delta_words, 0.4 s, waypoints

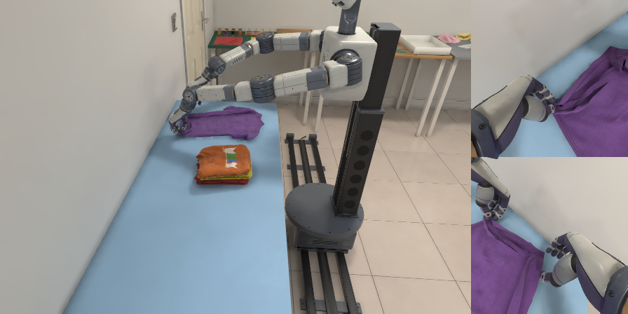R -215 730 1636, -12 98 -13, -97 -14 -18, 44, tips 15 18 125, 21 77 125, 4 77 125, -12 77 121, -28 79 109. L -254 787 1426, 15 99 8, 98 -14 -12, 0, tips 15 -43 122, 22 -56 125, 4 -55 124, -12 -51 122, -28 -53 110. Base. Camera 816, 0 55 84, 100 -1 0

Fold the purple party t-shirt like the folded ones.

R right 50 up 30 away 40 tipaway 2 ccw 6 open 1t501500500i500500500m500501500r500500500l500500500 L right 1 down 1 tipaway 0t501492497i499508497m500502499r500499500l500499500 B500500500
